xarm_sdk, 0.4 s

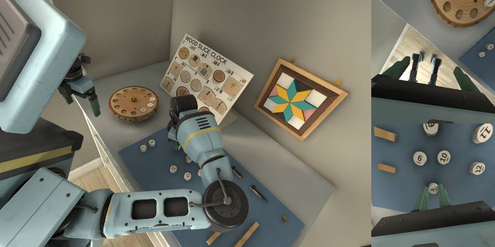R 476 -345 29, 0 0 -100, -100 -5 0, 23. L 370 -17 161, 0 0 -100, 0 -100 0, 110. Base. Camera 62 -487 624, 66 20 -73, 41 -91 12
right.set_servo_cartesian([476.2, -344.9, 29.1, -180.0, 0.2, -87.0])
right.set_gripper_position(176)
left.set_servo_cartesian([370.4, -17.4, 161.1, 180.0, 0.0, 0.0])
left.set_gripper_position(850)
base.move(0.0, 0.0, 0.0)

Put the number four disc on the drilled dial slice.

right.set_servo_cartesian([480.5, -322.7, 76.7, -179.9, 0.2, -89.2])
right.set_gripper_position(0)
base.move(-0.1, -0.1, 0.0)
